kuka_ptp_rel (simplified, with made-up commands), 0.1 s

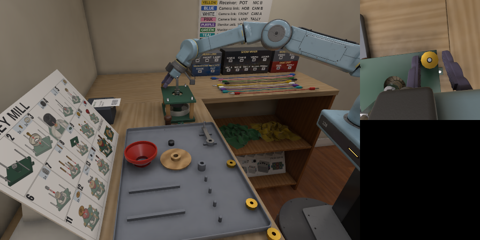R joints 22 70 17 41 -3 46 -55, 855 -164 118, 59 18 -79, 30 -96 0, 36. Torso joints 581. Camera 710 713 451, 8 -86 -50, -100 -9 0

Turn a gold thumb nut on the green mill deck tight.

PTP_REL {A1 0.38, A2 0.05, A3 0.67, A4 0.02, A5 0.10, A6 0.59, A7 -1.39}
GRIP(23.9)
